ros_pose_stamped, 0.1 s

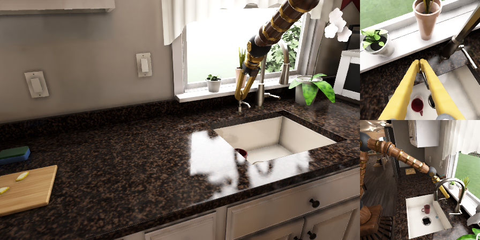R 1001 -200 319, 53 -13 -84, -24 -97 0, 0. Camera 20 468 696, 87 -29 -41, -33 -94 -3
pose: {position: {x: 1.0012, y: -0.2003, z: 0.3194}, orientation: {x: 0.952, y: -0.118, z: 0.280, w: 0.034}}
gripper: {position: 0.0000}

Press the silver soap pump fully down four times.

pose: {position: {x: 1.0013, y: -0.2003, z: 0.3080}, orientation: {x: 0.952, y: -0.118, z: 0.281, w: 0.034}}
gripper: {position: 0.0001}
